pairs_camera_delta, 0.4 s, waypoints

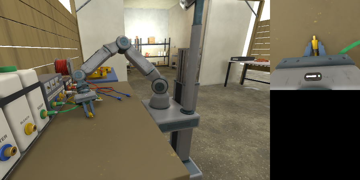R -249 134 681, 33 93 -14, -81 20 -55, 21. Base. Camera 350, -3 -95 -32

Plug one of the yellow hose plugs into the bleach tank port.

position x=-8 y=-45 z=-49 rotation rx=+1.7 ry=+23.9 rz=+5.9 grip=-19 | base forward=+0 left=+0 turn_left=+0.0
